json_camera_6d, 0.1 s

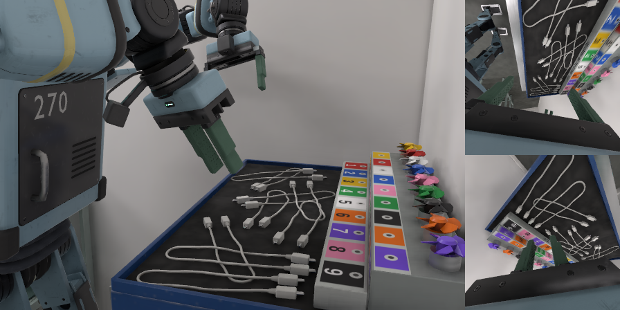R -13 10 588, 46 80 38, -66 2 75, 30. L 7 -139 959, 7 96 -29, 89 -19 -42, 110. Base. Camera 310, 0 -97 -24
{"right": {"position": [-0.013, 0.010, 0.588], "rotation": [-0.599, 0.595, -0.536, -0.656, 0.019, 0.755], "gripper": 0.030}, "left": {"position": [0.007, -0.139, 0.959], "rotation": [0.457, 0.226, 0.860, 0.887, -0.189, -0.422], "gripper": 0.110}, "base": [0.000, 0.000, 0.000]}

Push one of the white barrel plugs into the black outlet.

{"right": {"position": [0.024, 0.036, 0.595], "rotation": [-0.768, 0.595, -0.239, -0.343, -0.066, 0.937], "gripper": 0.030}, "left": {"position": [0.007, -0.139, 0.958], "rotation": [0.457, 0.226, 0.860, 0.887, -0.188, -0.421], "gripper": 0.110}, "base": [0.000, 0.000, 0.000]}
